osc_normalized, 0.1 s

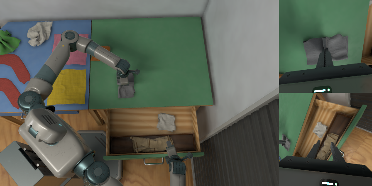R 461 -390 881, 36 39 -85, -32 -80 -50, 46. L 566 108 834, 0 -1 -100, -64 -77 0, 2. Base. Camera 191 -387 2357, 24 23 -94, 71 -71 1

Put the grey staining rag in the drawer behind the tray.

[0.000, 0.000, 0.000, 0.000, 0.000, 0.000, 0.28, 0.000, 0.000, 0.000, 0.000, 0.000, 0.000, 1.00, 0.000, 0.000, 0.000]
